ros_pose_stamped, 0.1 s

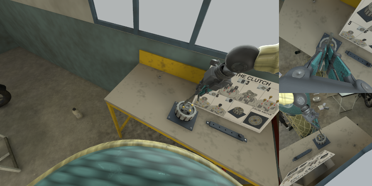R 554 -227 281, 24 15 -96, -14 -97 -19, 8. Base. Camera 125 10 729, 63 10 -77, 15 -99 0
pose: {position: {x: 0.5539, y: -0.2274, z: 0.2810}, orientation: {x: -0.986, y: 0.081, z: -0.116, w: 0.086}}
gripper: {position: 0.0079}
base: {forward: 0.0000, left: 0.0000, turn_left: 0.000}

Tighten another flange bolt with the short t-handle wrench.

pose: {position: {x: 0.5549, y: -0.2268, z: 0.2807}, orientation: {x: -0.975, y: 0.160, z: -0.118, w: 0.094}}
gripper: {position: 0.0004}
